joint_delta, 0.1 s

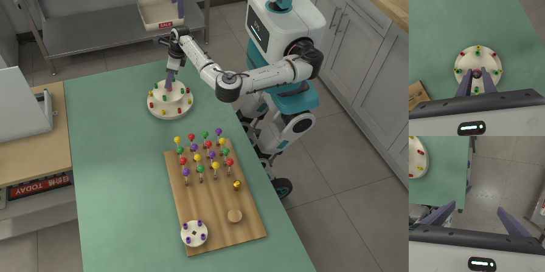R joints 113 79 -88 107 -78 112 -150, 370 -420 232, 0 0 -100, 0 -100 0, 128. L joints 89 9 -84 86 76 -87 55, 511 -42 122, 25 -10 -96, -37 -93 0, 27. Torso joints 322. Base. Camera 676 1048 1148, -18 -59 -79, -96 29 0

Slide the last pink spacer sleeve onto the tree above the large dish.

L497500499500498502500494
